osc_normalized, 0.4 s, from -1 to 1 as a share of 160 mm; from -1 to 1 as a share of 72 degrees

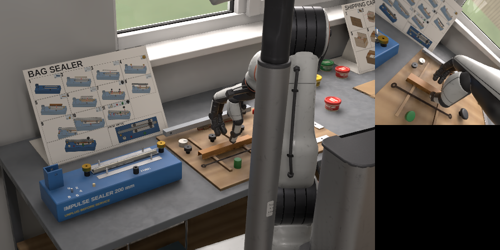R 563 -131 71, 0 0 -100, 99 14 0, 38, tips 21 37 176, 34 96 178, 9 96 178, -14 57 94, -30 55 84. Base. Camera -729 631 887, 80 -39 -47, -43 -90 1

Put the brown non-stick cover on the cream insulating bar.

[0.002, 0.008, -0.005, 0.000, 0.000, 0.000, 0.44, 0.000, 0.000, 0.000, 0.000, 0.000, 0.000, 0.000, 0.000, 0.000, 0.000, 0.000, 0.000, 0.000, 0.000, 0.000, 0.000, 0.000, 0.000]
